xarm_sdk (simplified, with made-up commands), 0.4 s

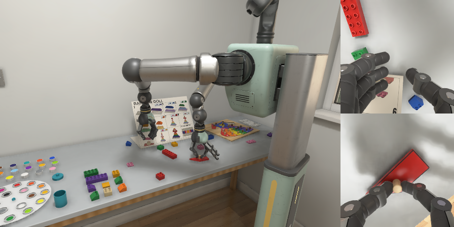R 309 38 31, -6 -3 -100, -88 -47 7, 8, tips 0 -14 145, 23 98 133, 0 12 146, -23 98 133. L 560 207 110, -2 -7 -100, 26 96 -7, 24, tips 0 22 145, 23 -20 146, 0 -20 147, -23 -20 147. Base. Camera -341 912 608, 68 -67 -30, -69 -72 3
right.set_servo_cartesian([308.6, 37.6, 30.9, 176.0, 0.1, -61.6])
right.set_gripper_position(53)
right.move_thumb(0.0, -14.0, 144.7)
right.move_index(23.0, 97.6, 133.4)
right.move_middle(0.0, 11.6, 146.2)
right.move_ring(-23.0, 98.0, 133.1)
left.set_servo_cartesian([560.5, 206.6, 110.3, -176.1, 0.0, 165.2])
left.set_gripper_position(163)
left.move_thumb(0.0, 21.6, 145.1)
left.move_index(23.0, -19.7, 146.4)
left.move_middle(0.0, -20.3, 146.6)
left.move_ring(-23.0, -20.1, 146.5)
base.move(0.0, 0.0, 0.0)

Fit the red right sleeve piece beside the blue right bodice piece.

right.set_servo_cartesian([313.8, 21.2, 81.2, 176.0, 0.1, -62.1])
right.set_gripper_position(0)
right.move_thumb(0.0, -8.3, 142.9)
right.move_index(23.0, 91.1, 138.6)
right.move_middle(0.0, 3.2, 143.6)
right.move_ring(-23.0, 89.2, 139.6)
left.set_servo_cartesian([560.3, 206.8, 110.4, -176.1, 0.0, 165.2])
left.set_gripper_position(165)
left.move_thumb(0.0, 21.2, 145.0)
left.move_index(23.0, -19.8, 146.4)
left.move_middle(0.0, -20.2, 146.7)
left.move_ring(-23.0, -19.4, 146.5)
